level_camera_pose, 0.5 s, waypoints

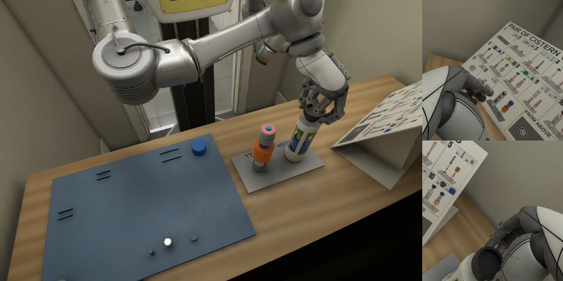R 241 388 388, 0 100 1, 63 1 -77, 43, tips 14 21 134, 26 80 135, 7 79 135, -11 46 60. L 376 467 602, 23 46 -86, -97 0 -26, 104, tips 9 10 133, 25 -112 135, 6 -113 135, -11 -113 131. Base. Camera 600, -3 79 61, 100 3 0
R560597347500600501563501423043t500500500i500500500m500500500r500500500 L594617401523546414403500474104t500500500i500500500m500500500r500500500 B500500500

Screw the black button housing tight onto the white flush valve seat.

R561597348499600500526500403028t500513497i499491499m500492498r500499501
